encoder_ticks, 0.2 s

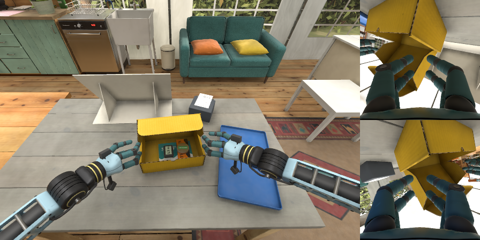R joints 8 69 -41 122 -147 6 130, 473 -145 914, 69 64 -33, -58 77 26, 24, tips 19 -20 131, 19 20 131, -19 20 131, -19 -20 131. L joints -7 53 -24 128 -149 21 118, 463 134 914, 74 -59 -34, 53 81 -26, 24, tips 19 21 131, 19 -20 131, -19 -20 131, -19 20 131. Torso joints 690. Base. Head -6 46. Camera 119 4 1394, 70 -8 -71, -10 -99 1
2137,2836,1587,3437,371,2120,3523,24,19,-20,131,19,20,131,-19,20,131,-19,-20,131,1963,2655,1774,3501,352,2292,3392,24,19,21,131,19,-20,131,-19,-20,131,-19,20,131,690,0,0,2048,1982,2570

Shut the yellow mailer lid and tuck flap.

2038,2947,1679,3462,448,2045,3504,24,19,-20,131,19,21,131,-19,20,131,-19,-20,131,1845,2750,1899,3541,445,2236,3367,25,18,21,131,19,-20,131,-19,-21,131,-19,21,131,690,0,0,2048,1983,2570
